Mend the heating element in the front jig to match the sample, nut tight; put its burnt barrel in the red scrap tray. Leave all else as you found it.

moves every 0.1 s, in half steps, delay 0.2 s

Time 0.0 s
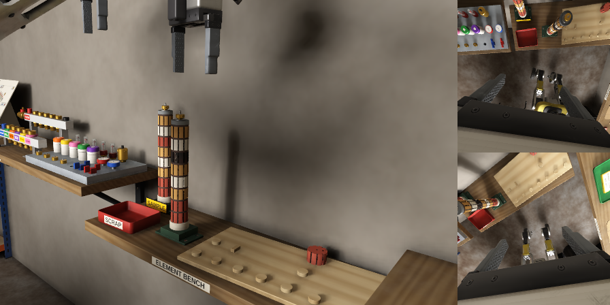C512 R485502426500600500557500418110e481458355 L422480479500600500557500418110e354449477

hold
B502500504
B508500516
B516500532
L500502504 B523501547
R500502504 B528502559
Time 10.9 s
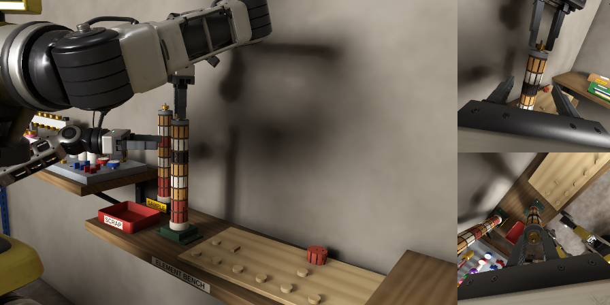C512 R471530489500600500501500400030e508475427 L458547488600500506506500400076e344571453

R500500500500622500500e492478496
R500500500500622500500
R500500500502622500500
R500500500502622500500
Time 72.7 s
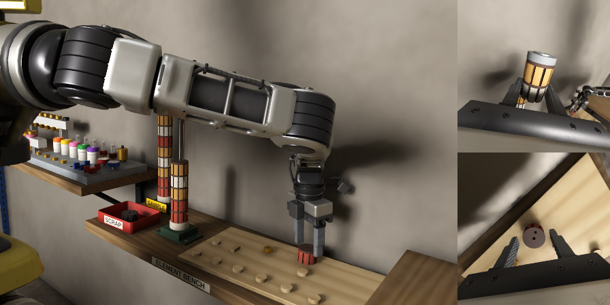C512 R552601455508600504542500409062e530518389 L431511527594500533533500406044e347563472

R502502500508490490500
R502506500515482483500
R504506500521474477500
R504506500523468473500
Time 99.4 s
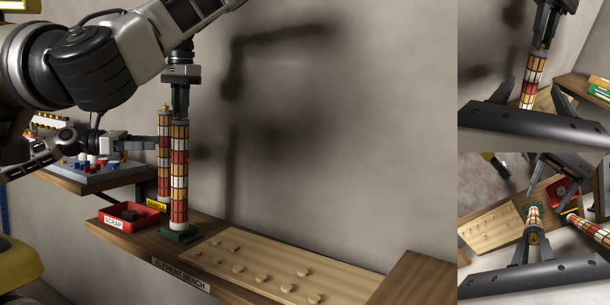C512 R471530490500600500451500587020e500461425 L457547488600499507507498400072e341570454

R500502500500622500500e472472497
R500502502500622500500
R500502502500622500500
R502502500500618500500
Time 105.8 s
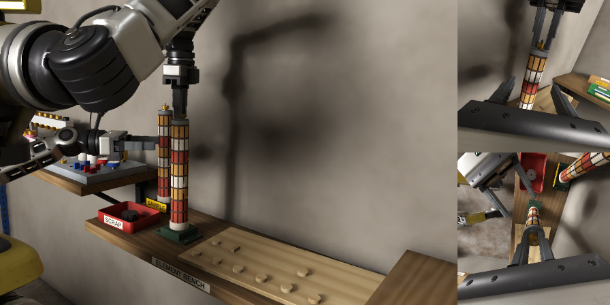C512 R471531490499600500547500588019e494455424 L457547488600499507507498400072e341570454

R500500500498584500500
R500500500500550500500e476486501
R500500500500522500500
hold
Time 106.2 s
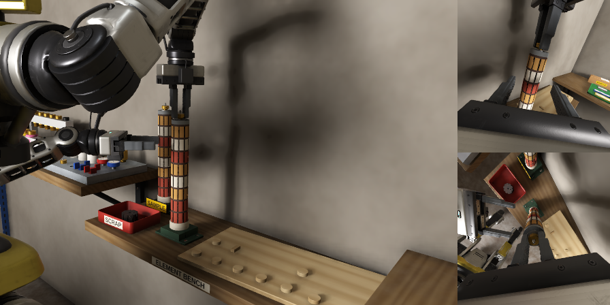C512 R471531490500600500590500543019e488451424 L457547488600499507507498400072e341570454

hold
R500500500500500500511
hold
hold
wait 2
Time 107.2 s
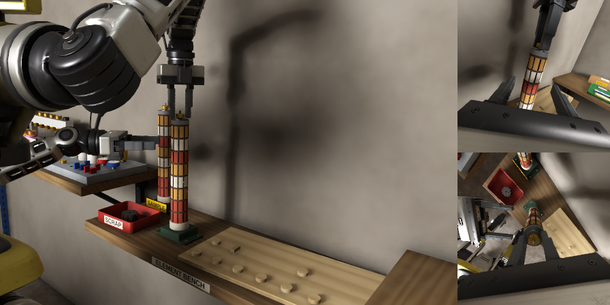C512 R471531490500600500589500546030e488451424 L457547488600499507507498400072e341570454

R502502500500382500500
R500500500500378498500
R500500500500378498500
R500500500500378500500
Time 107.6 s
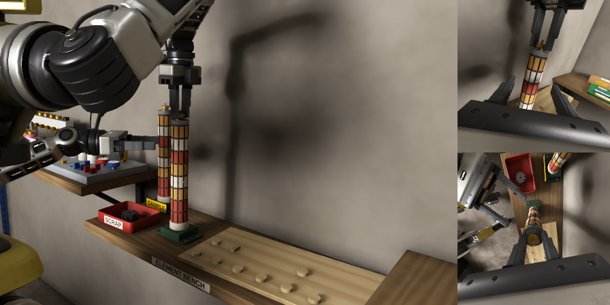C512 R471531490500600500535500594030e494456424 L457547488600499507507498400072e341570454

R500500500500378500500
R500500500500378500500e520522503
R500500500500378500500
R500500500500378500500
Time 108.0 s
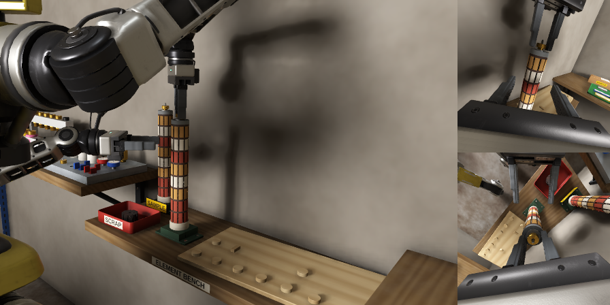C512 R471531490500600500448500586030e500461425 L457547488600499507507498400072e341570454

R500502500500378500500
R500500500500378500500
R500500500500378500500e512520503
R500500500500378500500
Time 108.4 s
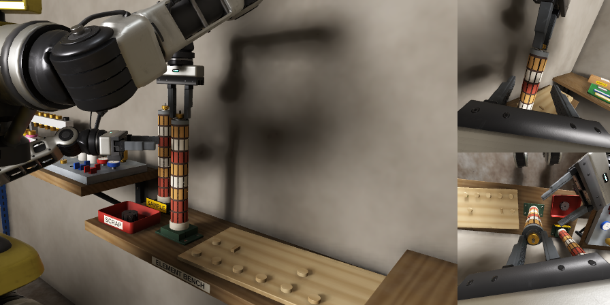C512 R471531490500600500401500513030e504467426 L457547488600499507507498400072e341570454

R500500500500378500500
R502500500500378500500
R500500500500378500500e508518502
R498500500500378500500
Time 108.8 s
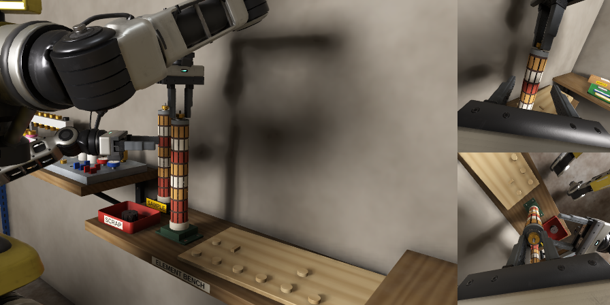C512 R471531490500600500428500431030e506472427 L457547488600499507507498400072e341570454

R500500500500378500500
R500502500500378500500
R500500500500378500500e504514504
R500500500500378500500
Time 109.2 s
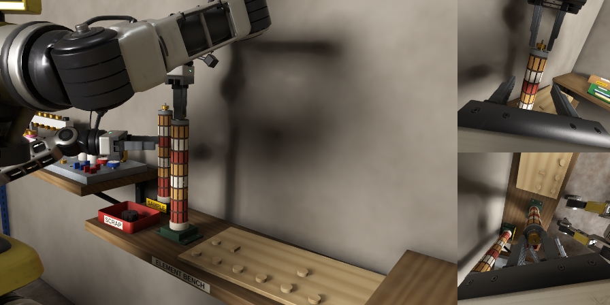C512 R471531490500600500520500402030e508476427 L457547488600499507507498400072e341570454

R500500500500378500500
R500502500500384500500
R500500500500416500500
R500500500500450500470
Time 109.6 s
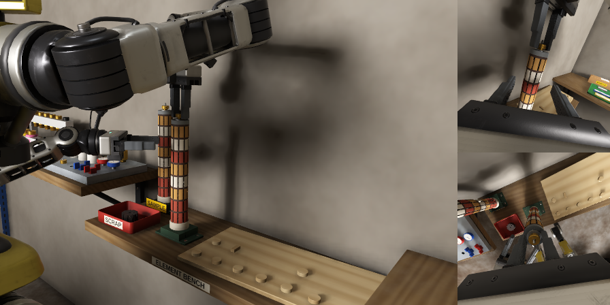C512 R471531490500600500587500451030e509480428 L457547488600499507507498400072e341570454

R500500500500478500500
hold
hold
R500500500500508498500
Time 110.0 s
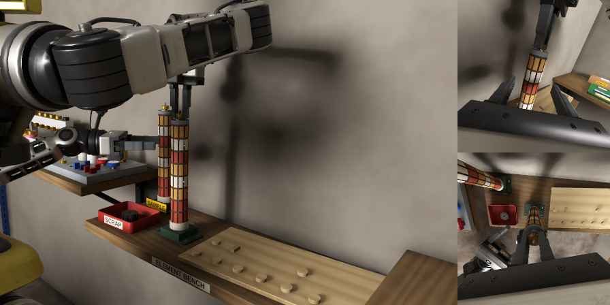C512 R471531490499600500593501464019e509481428 L457547488600499507507498400072e341570454

R500500500500550500500e496486498
R500500500500596500500
R500500500500618500500
R500500500500622500500
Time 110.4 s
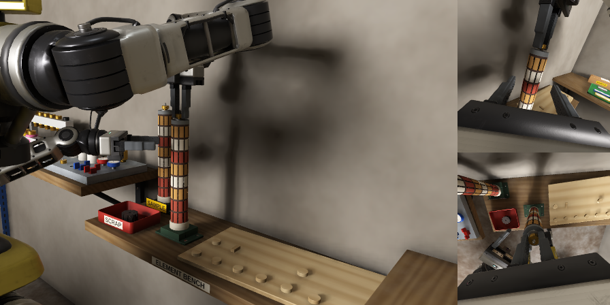C512 R471531490500600500567500426019e509479428 L457547488600499507507498400072e341570454

R498500500500622500500e492480500
R498500502500622500500
R500500502500622500500
R500500500500622500500
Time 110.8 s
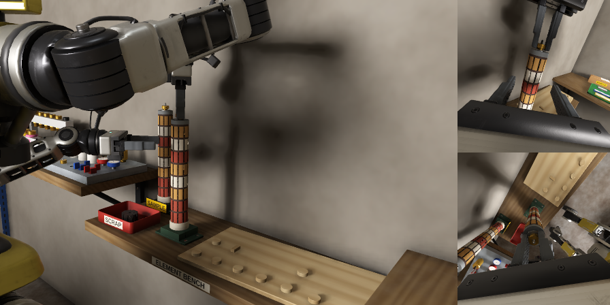C512 R471531490500600500496500400019e507475427 L457547488600499507507498400072e341570454

R500500500502622500500e492476494
R500500500502622500500
R500500502500622500500
R500500502500622500500
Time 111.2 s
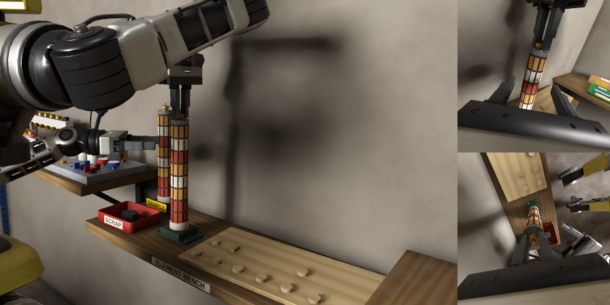C512 R471531490500600500419500441019e506471426 L457547488600499507507498400072e341570454

R500500500500622500500e486474495
R500500500502622500500
R500500500500624500500
R500500502500624500500
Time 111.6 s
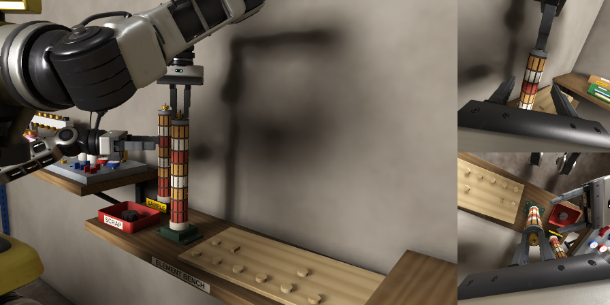C512 R471531490500600500403500526019e503466426 L457547488600499507507498400072e341570454

R500500500500622500500
R500500500500622500500e478472495
R500500500500622500500
R500500500500622500500
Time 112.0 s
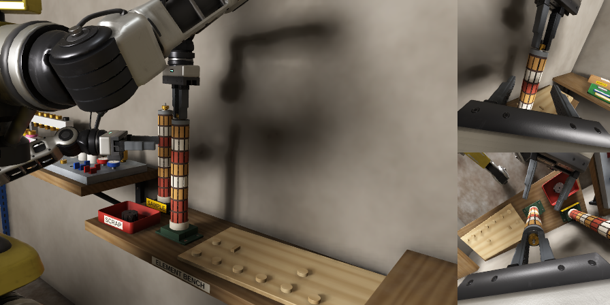C512 R471531490500600500471500596019e499461425 L457547488600499507507498400072e341570454

R500500500500622500500
R500500500500622500500
R500500500500622500500
R502500500500616500500
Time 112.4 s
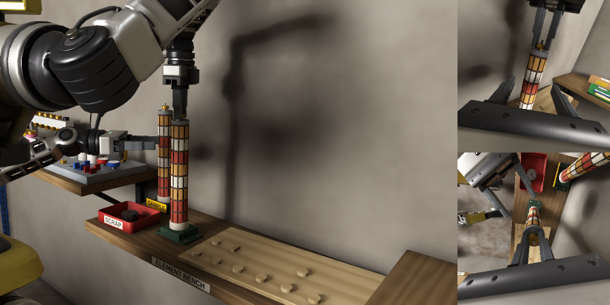C512 R471531490499600500547500588019e494455424 L457547488600499507507498400072e341570454

R502500500500586500500e468478501
R502500500500550500500
R500500500500522498500
hold
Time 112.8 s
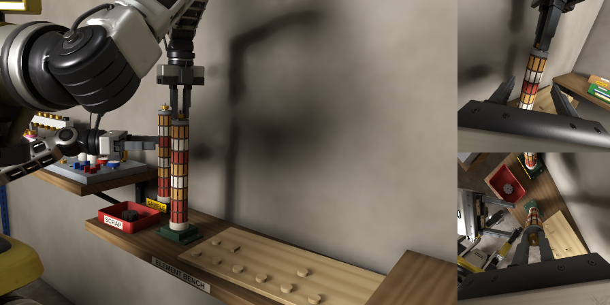C512 R471531490499600500590500543019e488451424 L457547488600499507507498400072e341570454

hold
R502500500500500500511
hold
hold
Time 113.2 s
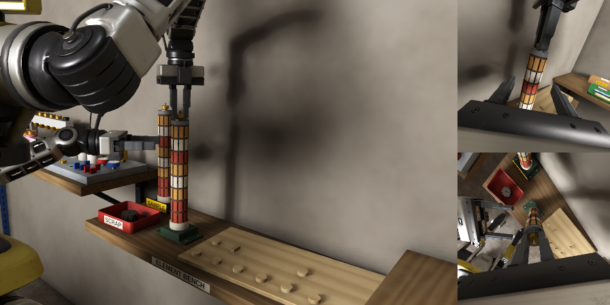C512 R471531490500600500592500540030e488451424 L457547488600499507507498400072e341570454

hold
R498500500500490500500
R498500500500450500500
R500500500498406500500
R502500500500382500500
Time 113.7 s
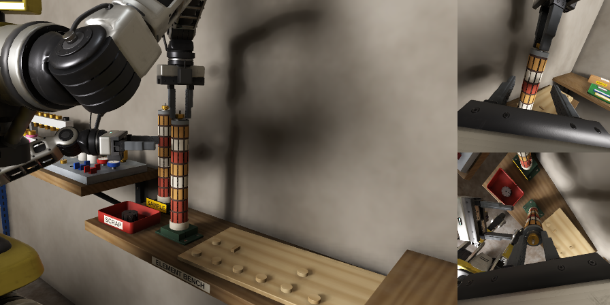C512 R471531490500600500589500546030e489452424 L457547488600499507507498400072e341570454

R500500500500378500500
R500500500500378500500
R500500500500378500500e522522503
R500500500500378500500
